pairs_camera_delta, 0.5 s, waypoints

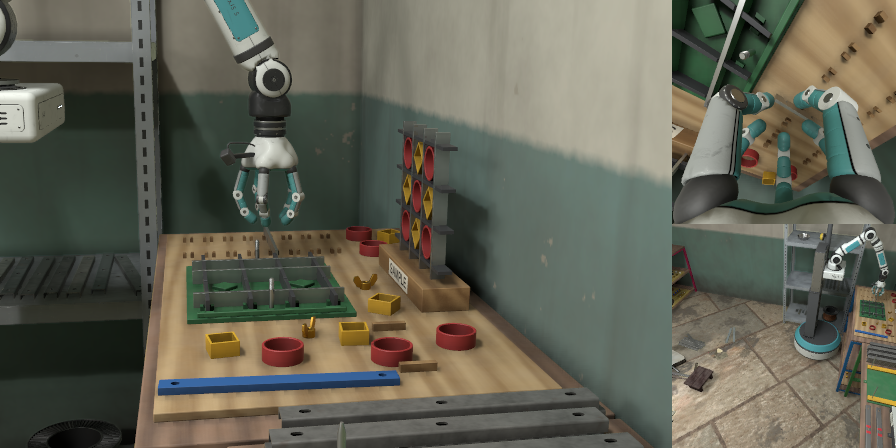R -123 -16 1559, -1 98 20, 16 -20 97, 48, tips 0 -32 147, 30 -10 147, 19 26 147, -19 26 147, -31 -10 147. Base. Camera 414, 1 -98 -21

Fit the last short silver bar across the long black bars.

position x=-1 y=+8 z=+104 rotation rx=+0.2 ry=+33.0 rz=+7.0 grip=-1 thumb thumb_x=+0 thumb_y=+0 thumb_z=+0 index index_x=+0 index_y=+0 index_z=-1 middle middle_x=+0 middle_y=+0 middle_z=+0 ring ring_x=+0 ring_y=+0 ring_z=+0 little little_x=+0 little_y=+0 little_z=+0 | base forward=+0 left=+0 turn_left=+0.0
